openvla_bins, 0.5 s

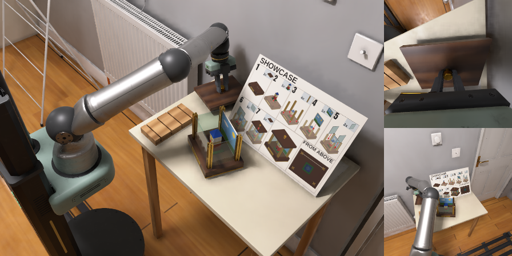R 120 -158 1516, 11 84 53, 89 -32 32, 21. Camera 1850, 1 -69 -72

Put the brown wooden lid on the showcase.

127 88 56 129 80 76 26
